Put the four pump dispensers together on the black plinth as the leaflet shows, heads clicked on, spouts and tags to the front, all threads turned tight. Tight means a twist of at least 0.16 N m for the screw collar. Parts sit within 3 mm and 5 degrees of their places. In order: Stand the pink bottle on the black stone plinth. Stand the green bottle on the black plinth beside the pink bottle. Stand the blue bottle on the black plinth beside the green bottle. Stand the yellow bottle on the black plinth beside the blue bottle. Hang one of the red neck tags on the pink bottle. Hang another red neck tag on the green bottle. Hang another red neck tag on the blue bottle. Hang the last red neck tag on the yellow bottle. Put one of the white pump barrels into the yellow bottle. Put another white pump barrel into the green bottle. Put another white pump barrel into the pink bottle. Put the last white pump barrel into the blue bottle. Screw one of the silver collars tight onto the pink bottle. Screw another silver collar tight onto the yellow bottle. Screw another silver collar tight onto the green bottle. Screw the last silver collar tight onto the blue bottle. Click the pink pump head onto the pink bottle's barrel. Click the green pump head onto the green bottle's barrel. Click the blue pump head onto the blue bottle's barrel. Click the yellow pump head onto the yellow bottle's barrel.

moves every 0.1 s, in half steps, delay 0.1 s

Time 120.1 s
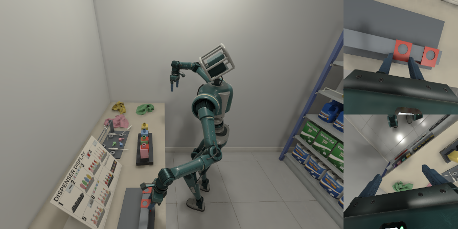C530 R512633598500600500460500408110e563594650 L478702374461592498495500600041e563656416

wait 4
L502500499
hold
hold
hold
L500472504
L499442513
L496422535
L496416557
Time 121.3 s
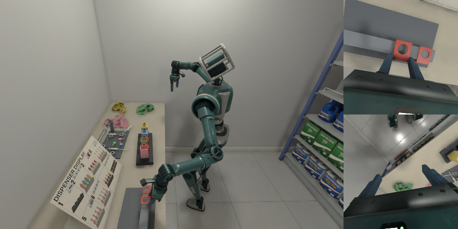C530 R512633598500600500460500408110e563594650 L478694376461592498495500600041e564655416

L497414570500498500500
L496416576
L494420580502498499500
L494426584502498499500
L494438594
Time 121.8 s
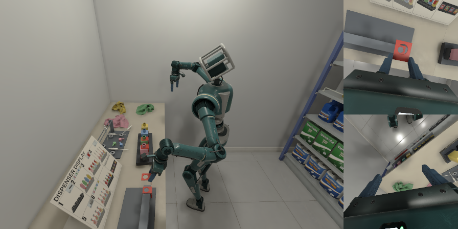C530 R512633598500600500460500408110e563594650 L478672395461592497494501600041e567652414

L493452601500498500500
L493472609
L494486613502498499500
L493494616
L493498616502498499500
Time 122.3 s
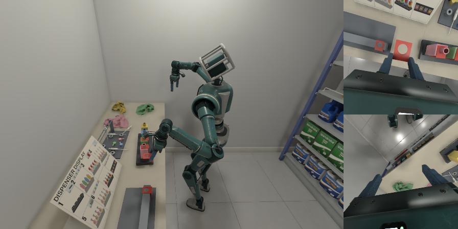C530 R512633598500600500460500408110e563594650 L477664423462592496492501600041e563650413

L495500615
L494500613500498500500
L494500613
L492498614
L493500616503498501500e415430497
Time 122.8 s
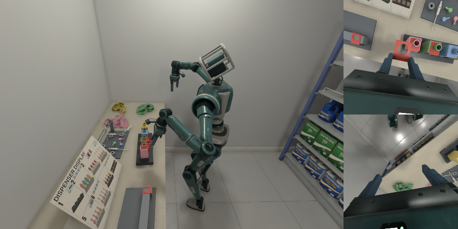C530 R512633598500600500460500408110e563594650 L476664450462592495490501599041e551645411

L492502614e408412501
L494506613
L494512613500498500500
L493518611
L492526610
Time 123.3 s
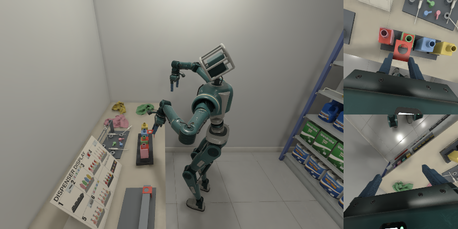C530 R512633598500600500460500408110e563594650 L474666483463593494488501599041e525621414

L487530606e398392601
L481534597503498501500e412406611
L470528564e444432590
L464522530e474460552
L474510507e493482519
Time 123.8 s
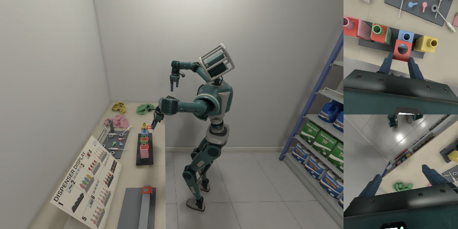C530 R512633598500600500460500408110e563594650 L470674506463593494487501599041e501595439

Le498500504
hold
hold
hold
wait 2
L483506499499498498500
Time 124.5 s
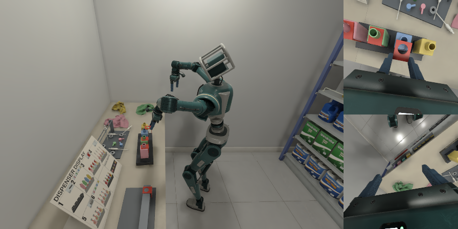C530 R512633598500600500460500408110e563594650 L468674507463593495487500599041e500593441

L470512498501496497500
L470512498501494497500
L477508498
L487504499
hold
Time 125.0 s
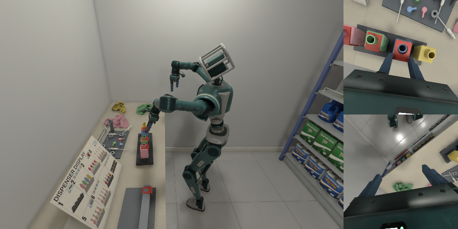C530 R512633598500600500460500408110e563594650 L462677506465593494484500599041e498594443

L498504501
L500508500e499494506
L500512500e498490508
L500510500e498488511
L500506500e498492508
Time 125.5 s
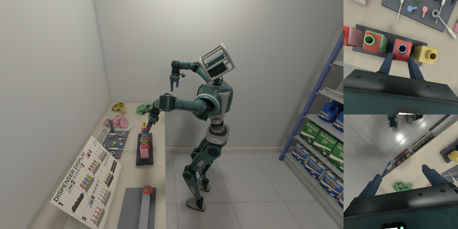C530 R512633598500600500460500408110e563594650 L461679506465593494484500599041e498593444

hold
hold
hold
L500510500
L500520500
L500522500
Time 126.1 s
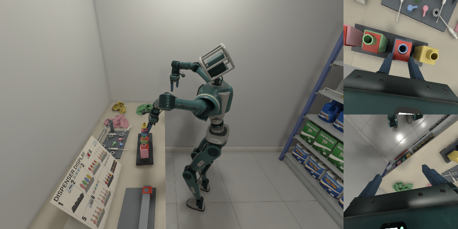C530 R512633598500600500460500408110e563594650 L461681506465593494484500599041e498592446

L500518500500500500510
L499510498500500500503
hold
L502496499
L503492501500500500512
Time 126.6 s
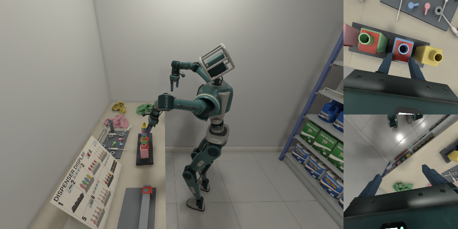C530 R512633598500600500460500408110e563594650 L461684506465593494484500599044e496593447

hold
hold
hold
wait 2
L501474497
L501450487
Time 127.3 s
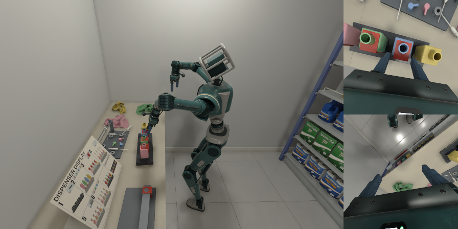C530 R512633598500600500460500408110e563594650 L462683506465593494484500599056e497593446

L507448455
L514466418500500500504
L517484399502502499500
L517496397e593608386
L516502407499504498500
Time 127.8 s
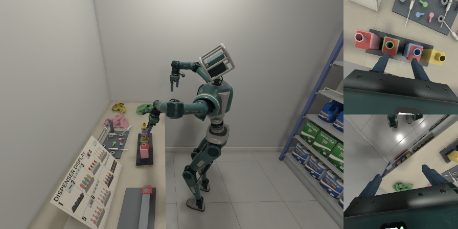C530 R512633598500600500460500408110e563594650 L463672491464593495485499599060e511598428

L514504418499504498500e586668438
L513504416500504500500e589674469
L516504402498502501500
L517502392497502499500
L516502388497502499500
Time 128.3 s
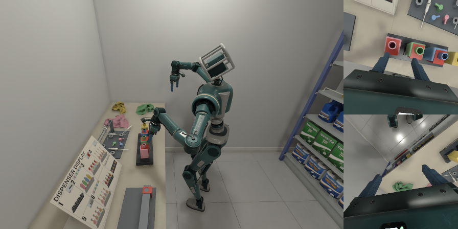C530 R512633598500600500460500408110e563594650 L467672467463593497488498599060e535640413

L515502386497502499500
L516502388497502499500
L516502388497504499500
L516504388
L516508388498502501500
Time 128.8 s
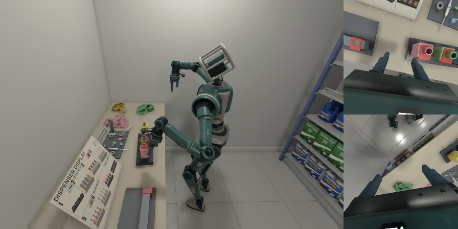C530 R512633598500600500460500408110e563594650 L471673438463593498491499600060e554656416

L515514389498502501500
L517524392497502499500
L516534395497502499500
L515544400500502500500
L512552407500502500500
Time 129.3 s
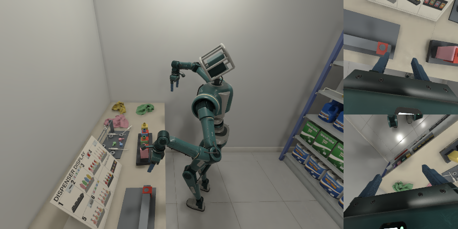C530 R512633598500600500460500408110e563594650 L475678409463593498494500600060e563659418

L509554425498502501500
L506552458
L504538483
L501518494
hold
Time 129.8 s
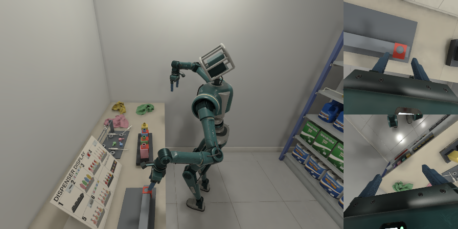C530 R512633598500600500460500408110e563594650 L477690394463593498495500600060e566660419

hold
hold
hold
L503516501499500503500
L504532500
L504544500
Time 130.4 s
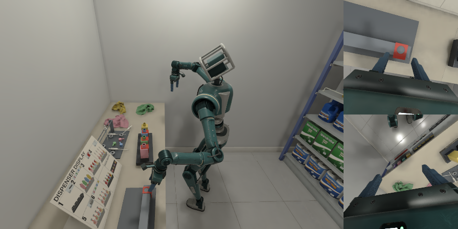C530 R512633598500600500460500408110e563594650 L477693394462592498495500600060e567661419

L503544501
L501536502
L500524500501500502500
L500512500
hold
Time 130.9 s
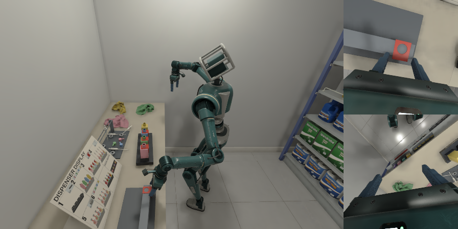C530 R512633598500600500460500408110e563594650 L478702393461592498495500600060e569664422

hold
L500498500500500500475
hold
hold
hold
